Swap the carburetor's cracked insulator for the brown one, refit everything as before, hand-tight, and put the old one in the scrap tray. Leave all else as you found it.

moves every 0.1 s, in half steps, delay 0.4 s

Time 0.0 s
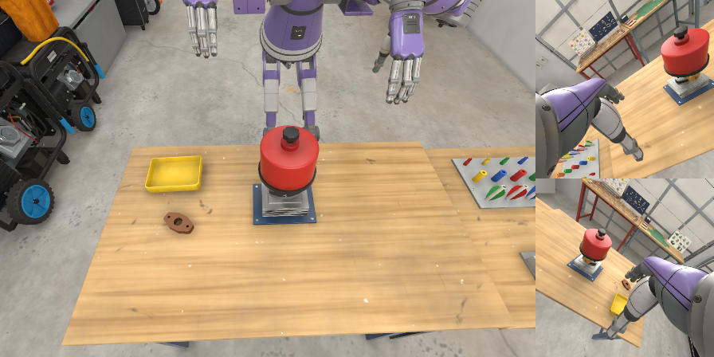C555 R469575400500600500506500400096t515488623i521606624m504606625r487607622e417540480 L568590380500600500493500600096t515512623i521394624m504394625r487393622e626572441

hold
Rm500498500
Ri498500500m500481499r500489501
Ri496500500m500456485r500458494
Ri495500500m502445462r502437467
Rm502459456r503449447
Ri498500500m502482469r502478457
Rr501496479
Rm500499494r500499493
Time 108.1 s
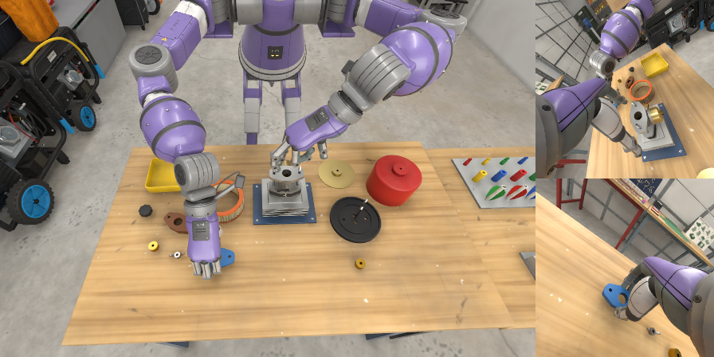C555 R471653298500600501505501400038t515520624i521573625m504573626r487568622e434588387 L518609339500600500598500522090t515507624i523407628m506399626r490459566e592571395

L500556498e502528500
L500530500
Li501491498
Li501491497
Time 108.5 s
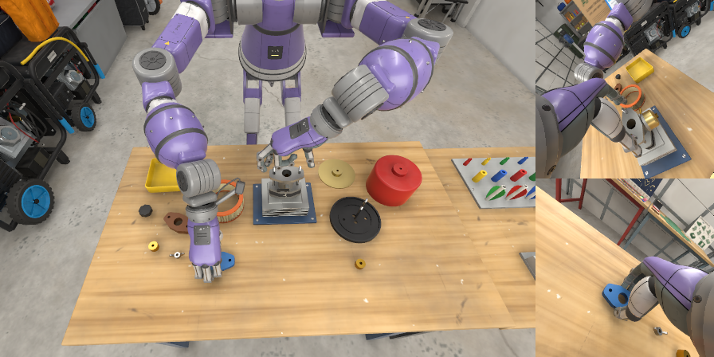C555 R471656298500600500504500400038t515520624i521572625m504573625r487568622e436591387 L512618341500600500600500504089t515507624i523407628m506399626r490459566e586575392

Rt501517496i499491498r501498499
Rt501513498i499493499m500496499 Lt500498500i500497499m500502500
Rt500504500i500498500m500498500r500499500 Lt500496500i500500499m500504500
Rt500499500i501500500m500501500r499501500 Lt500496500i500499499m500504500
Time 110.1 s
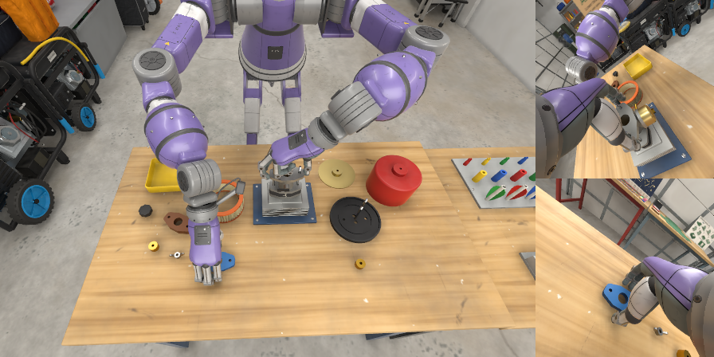C555 R472656298500600500504500400060t515509625i521585625m504584625r487582621e435591387 L512623341500600500600500504083t515500625i524398625m506408626r490459566e586579392

Rt502521497i500487499m500493499 Lr500500497
R500500500t500494500i500499500m500499500
R500488500t499486501i500503500 Lr500499497
R500474500t499484501m500502501e494480498
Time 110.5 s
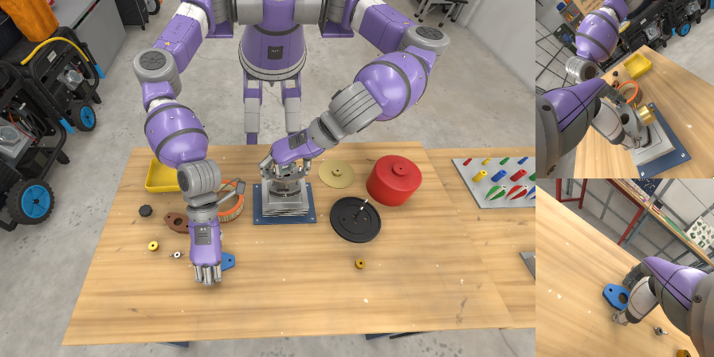C555 R472656298500600500504500400055t515514624i521584625m504584625r487582621e436591387 L513623341500600500600500504076t516497625i523404627m506407626r490459561e587579392

R500462500t500494500
R498464500t500499500 Lt499482499r500499498
R498476500
hold
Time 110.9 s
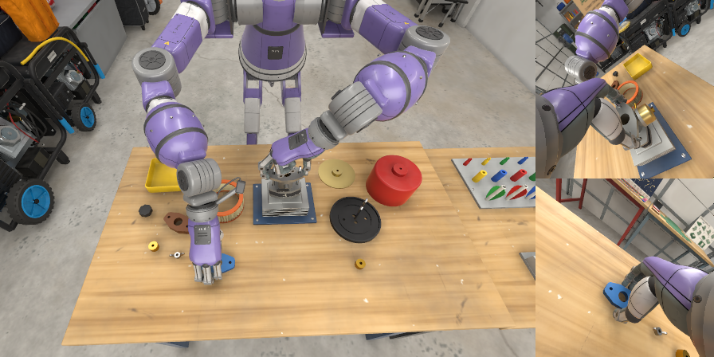C555 R472654298500600500504500400053t515514624i521581625m504582625r487582621e435591387 L512623341500600500600500504076t516497625i523404627m506407626r490459558e587579392

Rt500501500
hold
L500498500
L500480500
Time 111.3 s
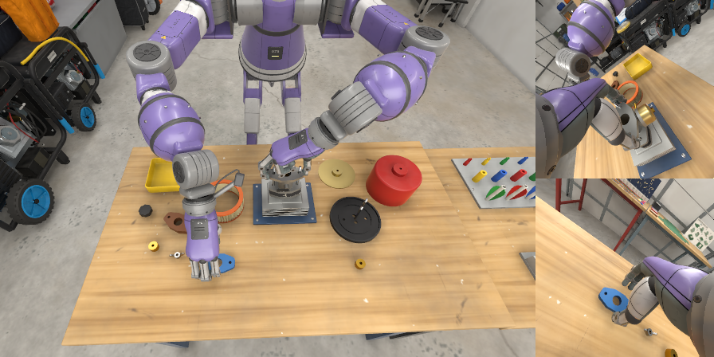C555 R471649298500600500504500400057t515510624i521582625m504582625r487582621e434587387 L512623341500600500600500504076t516497625i523405627m506407626r490458556e587579392

L500458500
L500440498
R500498500 L500438500
L500440500e494462500
L500440498
L500436498
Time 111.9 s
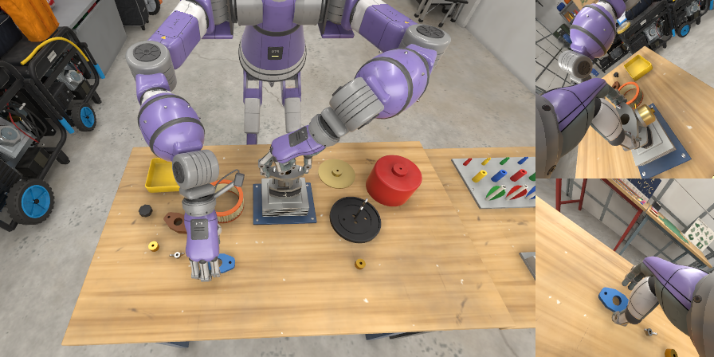C555 R471649298500600500504500400056t515511624i521582625m504582625r487582621e434587387 L512620341500600500600500504076t515497625i523405627m506407626r490458556e586577392

R502500504 L502442500
R514484514 L516442502
R528466528 L534452506
R544446544 L564470510
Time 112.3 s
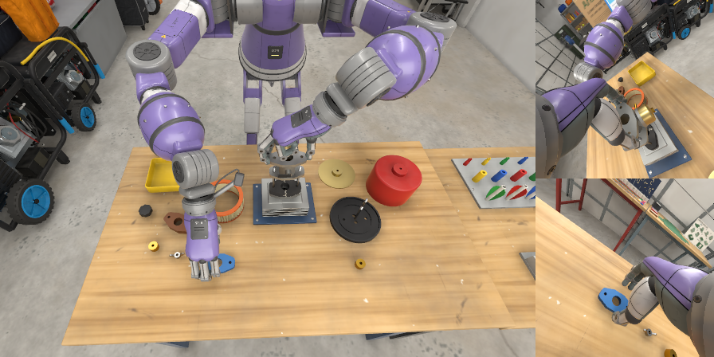C555 R472648298500600500504500400056t515511624i521582625m504582625r487582621e434586387 L512607340500600500600500504076t515497625i523405627m506407626r490458556e585570392

R554434556 L586492514
R560426560500502500500e488478502 L600506514t498482500r500499500e568508536
R560428560e494456502 L598508514e562506540
R558428560 L596508514e558510536
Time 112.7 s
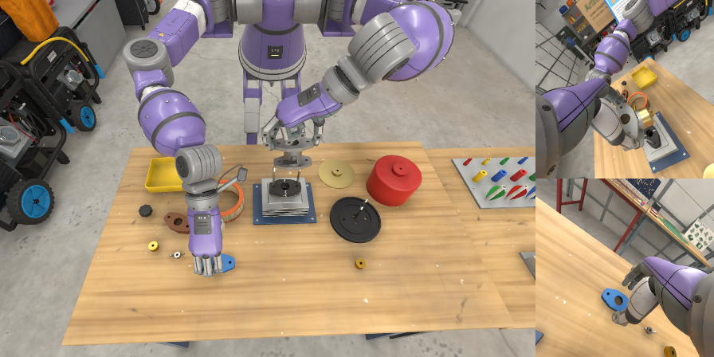C555 R474645301500600500504500400056t515511624i521582625m504582625r487582621e432585388 L516596341500600500600500504076t515497625i523405627m506407626r490458556e586566393

R558426562 L596508516e554512536
R562424564 L594506514e548510536
R562426564 L588506514e542506534
R564428562 L570504510t501482499
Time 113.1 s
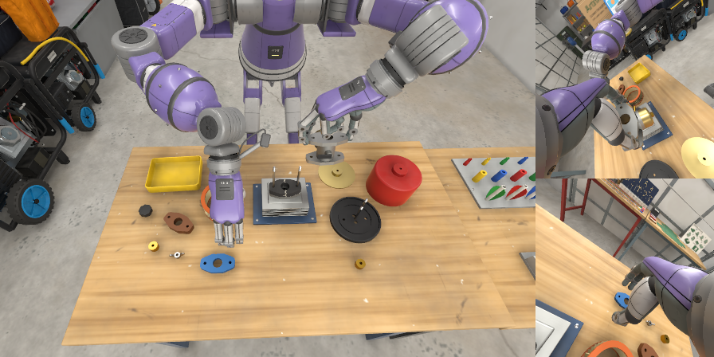C555 R486631312500600499504499400056t515511624i521582625m504582625r487582621e429578389 L534596343500600500600500504076t514497625i523405627m506407626r490457556e599567399

R564440564 L546502508
R562476564 L522500504
R558518560
R538566538e520520490
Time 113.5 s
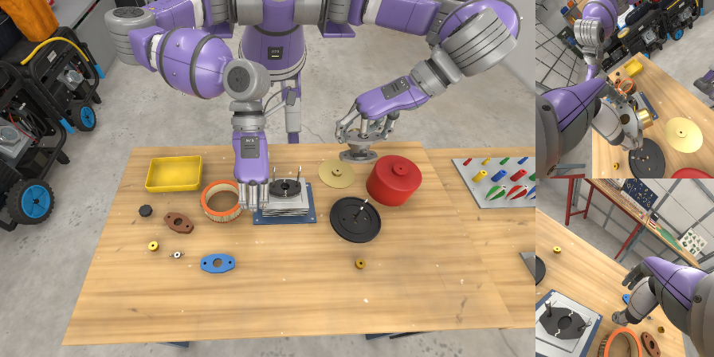C555 R498616325500600499503499400056t515511624i521582625m504582625r487582621e431568388 L554598346500600500600500504076t514497625i523405627m506407626r490457556e609569407

R516596514
R502608500 L500500498
R498602500
R498580500
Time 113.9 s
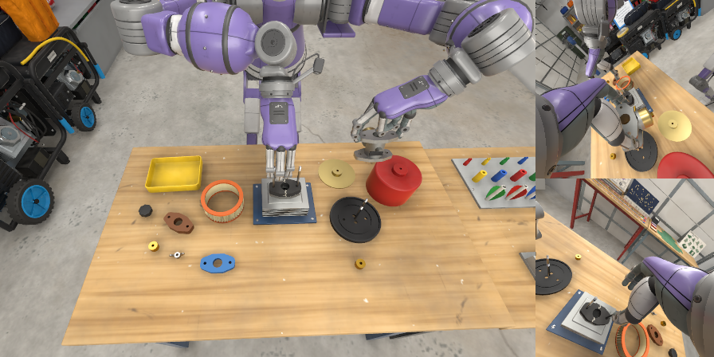C555 R511610338500600499503499400056t515511624i521582625m504582625r487582621e437564387 L560598348500600500600500504076t515497624i523405627m506407626r490457556e612570409

R500554500
R500528500e506508498
Re500498500
hold
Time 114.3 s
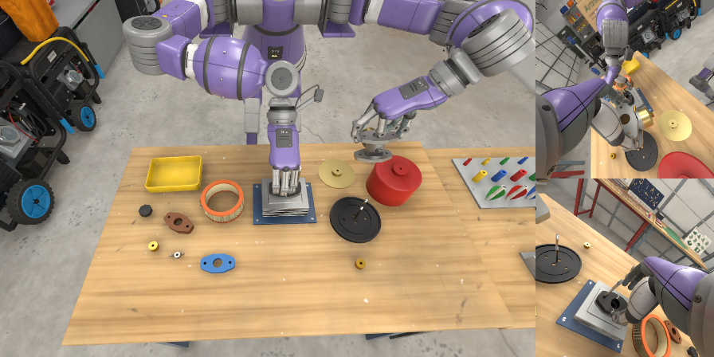C555 R513630340500600500504500400056t515511624i521582625m504582625r487582621e439574385 L560599347500600500600500504076t515497624i523405627m506407626r490457556e611570409

hold
Rt500503500i500497500m500497500r500497500
Rt500505500i500495500m500495500r500495500
Rt500505500i500495500m500495500 Lt501482500
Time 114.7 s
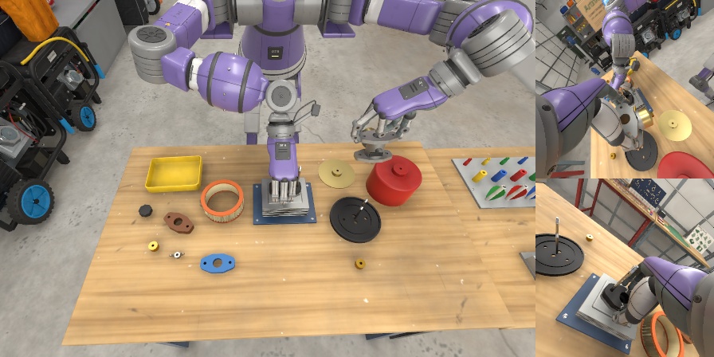C555 R513638340500600500504500400056t515511624i521582625m504582625r487582621e439577385 L560599347500600500600500504076t515497624i523405627m506407626r490457556e611570409

Rt500505500i500495500m500495500r500495500
Rt500504500i500495500m500495500r500495500
Rt500504500i500495500m500495500r500495500
Rt500503500i500495500m500495500r500495500
